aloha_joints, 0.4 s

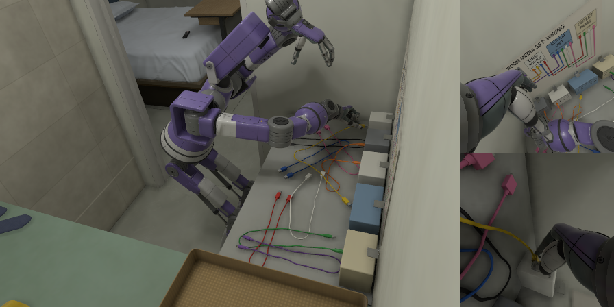R joints 115 -1 -99 70 44 -31 -15, 630 215 57, 78 4 -63, -10 99 -6, 3, tips 12 34 124, 16 59 125, 7 45 63, -10 43 56. L joints 158 2 -62 66 77 -115 61, 482 -55 482, 0 0 -100, -100 0 0, 96, tips 15 12 123, 21 -106 124, 4 -106 125, -13 -107 122. Torso joints 354. Base. Camera 724 -1151 1015, -38 69 -62, 91 38 -15
[2.753, 0.031, -1.081, 1.145, 1.340, -2.007, 1.058, 1.00, 0.015, 0.012, 0.123, 0.021, -0.106, 0.124, 0.004, -0.106, 0.125, -0.013, -0.107, 0.122, 2.000, -0.025, -1.731, 1.228, 0.770, -0.546, -0.267, 0.03, 0.012, 0.034, 0.124, 0.016, 0.059, 0.125, 0.007, 0.045, 0.063, -0.010, 0.043, 0.056, 0.354, 0.000, 0.000, 0.000]

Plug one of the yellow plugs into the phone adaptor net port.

[2.753, 0.030, -1.081, 1.144, 1.339, -2.006, 1.058, 1.00, 0.015, 0.012, 0.123, 0.021, -0.106, 0.124, 0.004, -0.106, 0.125, -0.013, -0.107, 0.122, 1.922, 0.006, -1.651, 1.267, 0.618, -0.574, -0.123, 0.00, 0.014, 0.040, 0.123, 0.016, 0.052, 0.124, 0.007, 0.045, 0.065, -0.010, 0.042, 0.058, 0.354, 0.000, 0.000, 0.000]
